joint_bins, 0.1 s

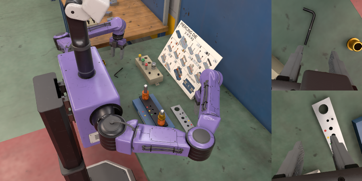R joints 90 36 90 91 -56 -109 13, 540 -139 154, 0 0 -100, -97 23 0, 52. L joints 138 116 44 113 -52 -131 -86, 319 494 95, -14 -14 -98, -65 76 -1, 52. Torso joints 811. Base. Camera -37 -735 1077, 26 65 -71, 93 -37 -1

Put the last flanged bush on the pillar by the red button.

128 128 128 128 128 128 128 140 125 141 135 127 122 122 110 141 128 128 128 128
